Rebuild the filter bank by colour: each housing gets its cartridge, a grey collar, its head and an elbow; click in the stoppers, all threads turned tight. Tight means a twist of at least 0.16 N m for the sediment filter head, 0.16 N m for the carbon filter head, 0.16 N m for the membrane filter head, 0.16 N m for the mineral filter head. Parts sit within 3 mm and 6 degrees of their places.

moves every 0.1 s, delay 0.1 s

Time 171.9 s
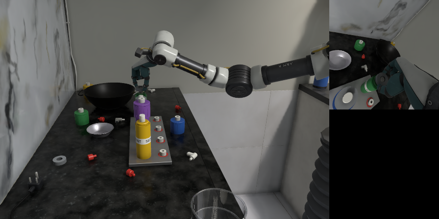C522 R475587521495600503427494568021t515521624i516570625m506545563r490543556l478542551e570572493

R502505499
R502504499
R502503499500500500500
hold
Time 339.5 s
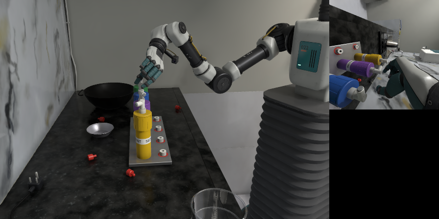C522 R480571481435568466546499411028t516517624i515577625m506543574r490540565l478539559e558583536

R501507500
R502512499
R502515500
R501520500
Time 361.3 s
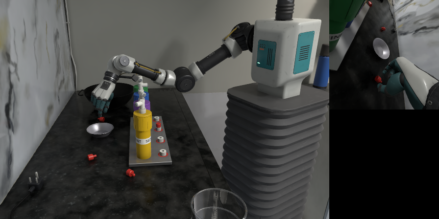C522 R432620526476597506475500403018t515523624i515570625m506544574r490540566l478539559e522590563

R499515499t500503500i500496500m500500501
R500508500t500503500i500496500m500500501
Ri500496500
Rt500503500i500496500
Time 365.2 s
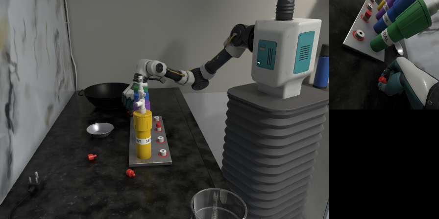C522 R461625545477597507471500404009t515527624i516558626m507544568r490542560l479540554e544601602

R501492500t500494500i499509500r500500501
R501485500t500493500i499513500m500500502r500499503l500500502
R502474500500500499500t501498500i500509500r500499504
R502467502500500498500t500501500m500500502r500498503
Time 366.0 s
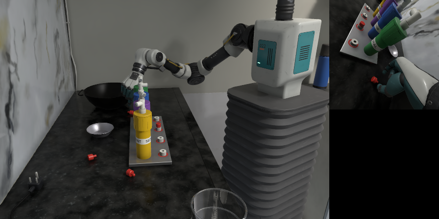C522 R462613547480598507471501404021t515521624i515572626m507544571r490540565l478540557e539594606

R501508500m499500503r500500501
Rm500500502
Rl501499501
hold
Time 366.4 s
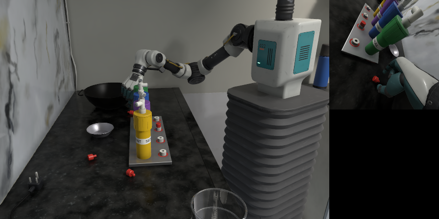C522 R462615547481598506471500404023t515521624i515573626m506544574r490540566l478540558e540594607

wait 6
R502500499501499504500t500502500i500496499
R504503498503499508500t501508499i501491498m500500499r500500498l500500499
R506506497504499513500t500503499i500496499m499500500r500500499l500499500
R507508496505499517500t501509498i501492498m500500498r500500498l500500499
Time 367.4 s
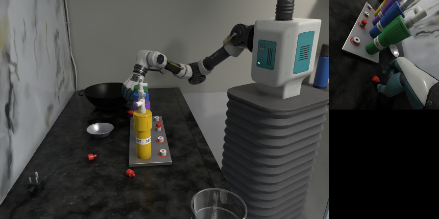C522 R462616547476597507472500404018t515523624i516569625m506544574r490540566l479539559e541595608

R508511496506498521500t500498501i499503501m500500501r500500501l500500501
R508513497507498523500
R506513497507498522500
R504513498506498519500t500505500i500496500
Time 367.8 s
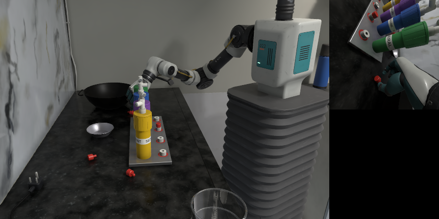C522 R464620546451586513474500404015t515525624i515569625m506544574r490540566l479539559e552603608

R499513499504499512500
R495512501502500506500t500506500i500495500
R495507501t500504500i500496500
R498502500500500501500t500504500i500496500
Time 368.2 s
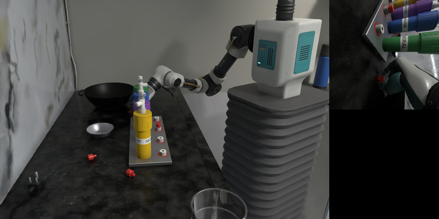C522 R463625546436575517475500403009t515530624i515565625m506544574r490540566l478539560e561610604

Rt499505500i500495500
Rt500504499i500496499
Rt501511496i502489496m500500497r500500497l500500498
Rt502517493i503483493l501500497
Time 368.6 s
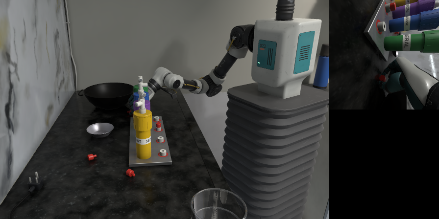C522 R462626546435574517475500403006t515532625i515563626m506544574r490540566l478539560e561610603

Rt502518494i503483494m500500497r500500497
Rt502518494i503483494m500500497r500500497l501501497
Rm500500497r500500497
R500498499m500500497r500500497l500500498
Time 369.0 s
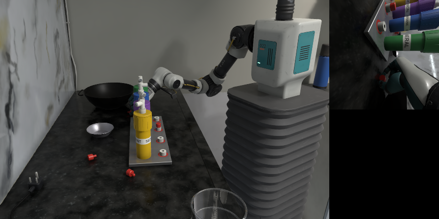C522 R462626546435574517475500403005t515533624i516562625m506544571r490540562l479539556e561610603

Rm500500497r500500497l500500498
hold
Rm500500497r500501497l500501498
hold
Rt503518494m500500497l500501498
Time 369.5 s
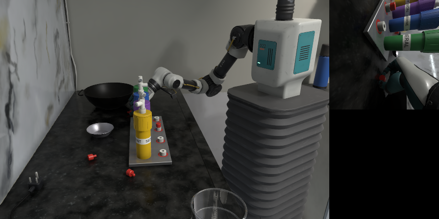C522 R462626546435574517475500403005t515533624i516562625m507544565r490540558l478540553e561610603

R501494499t502514496i501486496m500501498r500501499
R503485498t502512497i501489497m500501498l500501499
R505472498t502510497i501490497r499502499
R507460498t501509497i501491497
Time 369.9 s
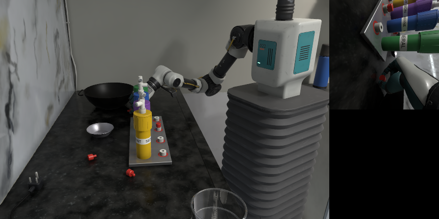C522 R463623546435574517475500403006t516533624i515562625m507545563r490542556l478541551e560609604

R507451501499504499500t501508498i501492498
R506447507496512496500t500508498i501493498
R501455515493521494500t500507498m500500501
R496469522491527493500i501493498
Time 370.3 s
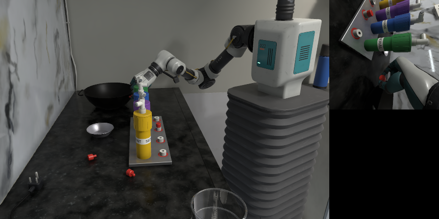C522 R465604548440577520465498406006t516532624i515563625m507545562r490543556l478542551e553602610

R493482526489531492500r500500501l501500501
R492488528488533493500t501506498m500500501
R492489527488533496500i501494498
R493489527488533497500
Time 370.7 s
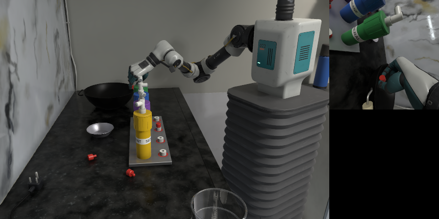C522 R463598559459586529430490430006t516532624i515563625m507545564r490543557l478542552e547595614

R493489526487533499500t500506499m500500501r500500501l500499501
R493488526486533501500
R493489526487532503500
R494488526487532505500
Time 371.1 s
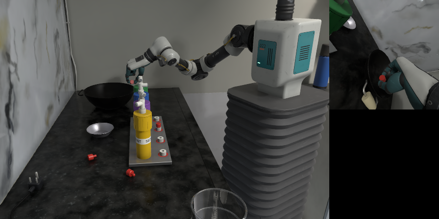C522 R460594570473592528406482470006t516532624i515563625m507545564r490542558l478541553e545591615

R495489525487532507500
R495488525487532508500
R496488524487531510500
R496488525487531511500
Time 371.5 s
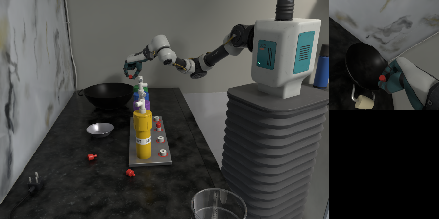C522 R457590580476595521405472516006t516532624i515563625m507545564r490542558l478541553e543589616

R497488525487530513500
R497488525488529514500
R499487526489529516500
R500487525489529518500
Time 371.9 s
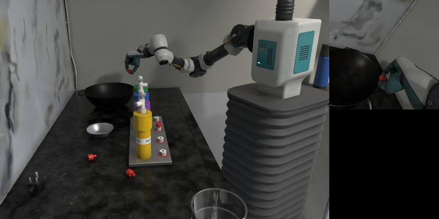C522 R455586590467593516426464557006t516532624i515563625m507545564r490542558l478541553e543588616

R501488525489528519500
R501488524490528520500
R503488525491527521500
R505489523491526523500
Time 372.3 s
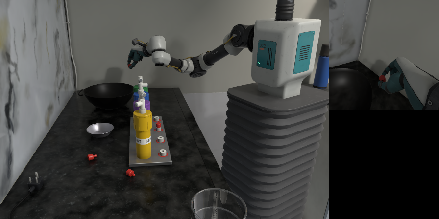C522 R454581601450585518465461585006t516532624i515563625m507545564r490542558l478541553e542588616

R506490523492524523500
R506491521493522522500
R505492516495518518500
R504494511496513513500
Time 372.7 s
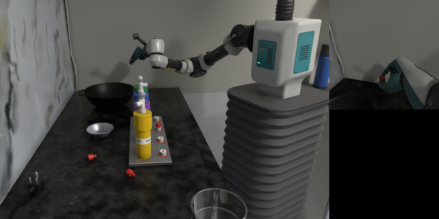C522 R455577610433569528505467594006t516532624i515563625m507545564r490542558l478541553e543588617

R503496506498508508500
hold
hold
hold
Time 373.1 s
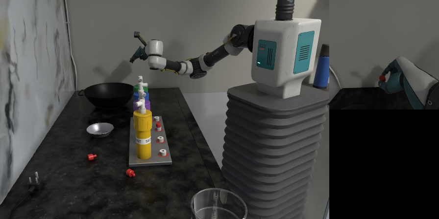C522 R456576613430563533517470594006t516532624i515563625m507545564r490542558l478541553e543589615

hold
B501504499
B504511497
B507520495
B510528493
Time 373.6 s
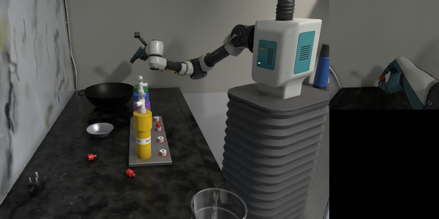C522 R457577612430564533517471594006t516532624i515563625m507545564r490542558l478541553e544589614

B512536491
B515543489
B517549487
R499499499 B519555486
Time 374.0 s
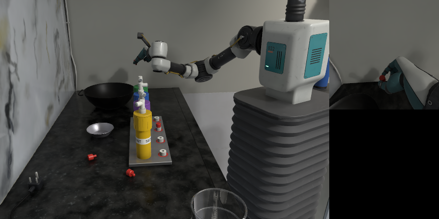C522 R463576599431564535520470593006t516532624i515563625m507545564r490542558l478541553e549590600

B521560484
B522562484
B524566483
B524567483
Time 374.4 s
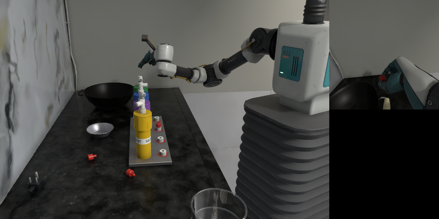C522 R472576580433564538524470592006t516532624i515563625m507545564r490542558l478541553e557590578

B525569482
B524569482
B523566483
B522564483
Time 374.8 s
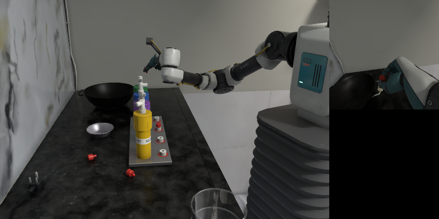C522 R480576557435563542529470591006t516532624i515563625m507545564r490542558l478541553e566590551

B522562484
B521557485
B519552487
B516547488
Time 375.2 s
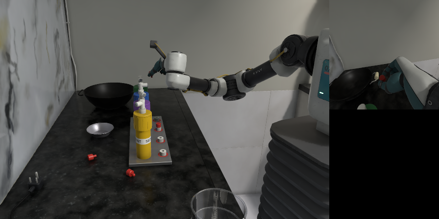C522 R487576537437564545533470589006t516532624i515563625m507545564r490542558l478541553e572589527

B513540490
B511532491
B509524493
B506516496
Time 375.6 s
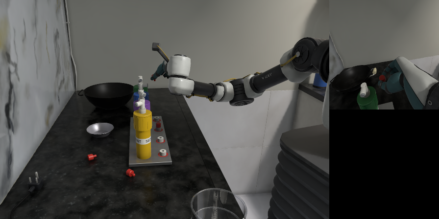C522 R490576524438564547536470588006t516532624i515563625m507545564r490542558l478541553e576589510

B503508498
hold
hold
hold
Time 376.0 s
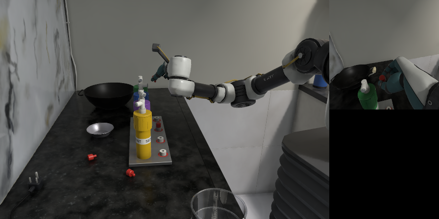C522 R491577522439564547536470588006t516532624i515563625m507545564r490542558l478541553e577589506

hold
hold
hold
hold
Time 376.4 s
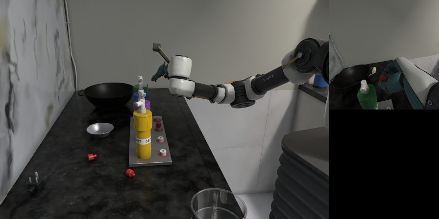C522 R491576522439564547536470588006t516532624i515563625m507545564r490542558l478541553e577590506

hold
R501506499
R502516498t499507498
R502529498
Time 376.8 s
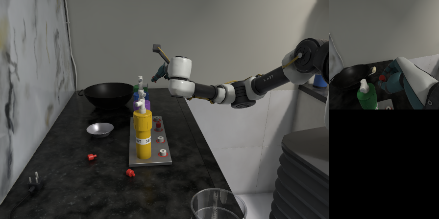C522 R491578522439564547536470588006t516532624i515563625m507545564r490542558l478541553e577590506

R502538498
R503549497
R504555497499501500500
R503552498
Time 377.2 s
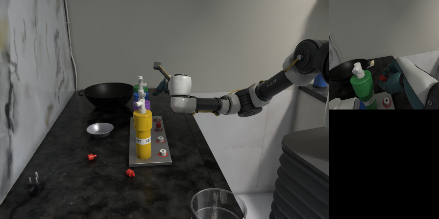C522 R492595521439564547537470588006t514532624i515563625m507545564r490542558l478541553e582597502

R502542498
R502532498
R501521499
R500509499
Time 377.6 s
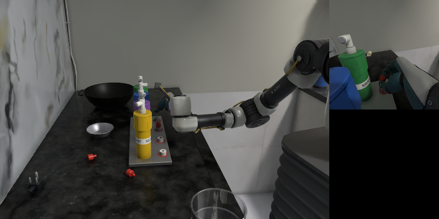C522 R493612521439564547537471588006t514532624i515563625m507545564r490542558l478541553e588605496

Rt502506498i501494499
hold
hold
hold
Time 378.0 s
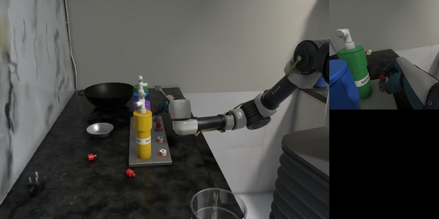C522 R492614521439564547537471588006t516533624i515563626m507545564r490542558l478541553e588606494

hold
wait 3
R501502500t500507498i501491497m500500501
R501505500t501513496i502486495
R501506499t502517495i503482494m500500499r500500499
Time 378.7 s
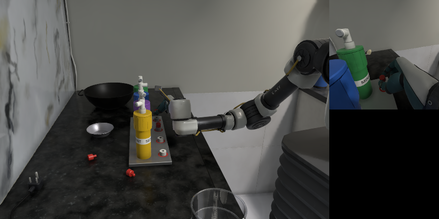C522 R492614521439564547537471588006t516533624i515563625m507545565r490542558l478541553e588606494

R501504499t502518494l500501499
R501503499r500501498
R501502499m500500499
R500502498t501517494l501500499
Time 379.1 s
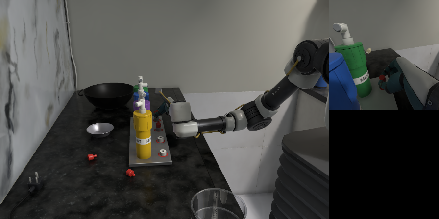C522 R492616521439564547537471588005t516533624i516562625m507545564r490543557l478542552e589607494

R499502497
R499503496500500500500
R499503496
R500503498494500502500
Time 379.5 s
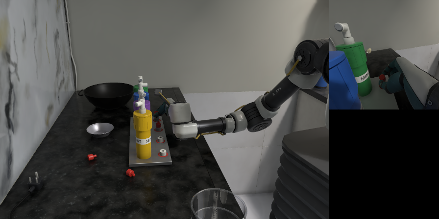C522 R492616520439563547537470588004t515534624i517563625m507545563r490543556l478542551e589608492

R501502501489500504500
R502503503485500506500
R503504504485500506500
R503505504486500505500t504516495
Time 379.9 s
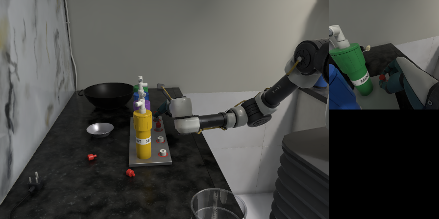C522 R492616521434565538539485591004t515534624i517563625m507545563r490543556l478542551e589605497

R503506503488500504500
R501507499492500502500
R499507496
R498506495
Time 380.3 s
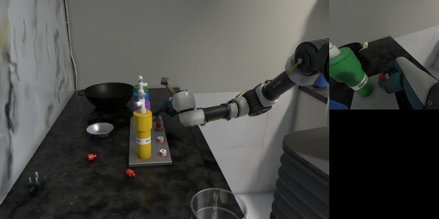C522 R493617522430565530539499592004t518534624i517563625m507545563r490543556l478542551e591598506

hold
hold
hold
R500499498500500499500
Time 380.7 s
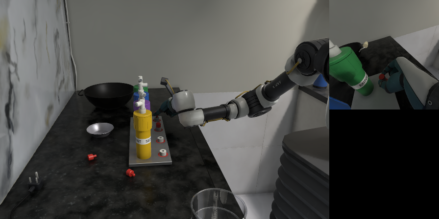C522 R493617521431565530539498592004t517535624i517564626m507545563r490543556l478542551e591598505

R501493499502500499500
R500491499507500497500t501515495i502480493
R499491498512500495500
R500495497514500493500
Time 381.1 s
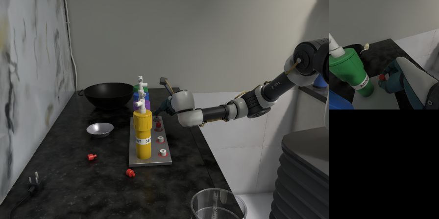C522 R492615521433565534539492592005t517534624i516563625m507545563r490543556l478542551e591599504

R500496497514500493500
R500496498511500494500
R500497499508500496500
R500497499
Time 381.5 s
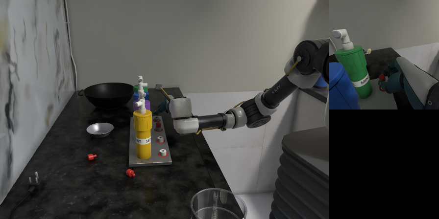C522 R493614521438564545537473589005t517534624i516562625m507545563r490543556l478542551e589605496

hold
hold
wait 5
R500502499
R500505499
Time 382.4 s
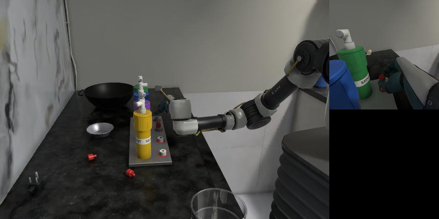C522 R492614521439564547537471588005t517534624i516562625m507545563r490543556l478542551e589606495

R500506499
R501504499
R501503499
R501502498
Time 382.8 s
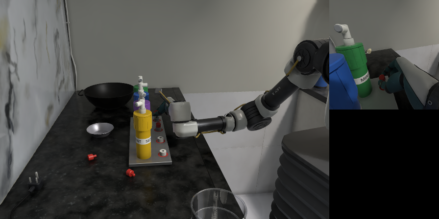C522 R492616521439564547537471588005t517534624i516562625m507545563r490543556l478542551e589607494

R500501498500500499500
R499501497
R499502496
R499502495499500500500t500516494i502482493
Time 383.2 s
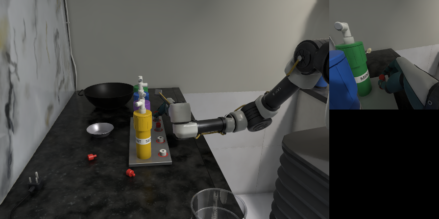C522 R492617521439564547537470588005t517534624i517563625m507545563r490543556l478542551e589607493

R500501498495500502500
R501500502490500505500
R502499504486500507500
R503499504485500507500
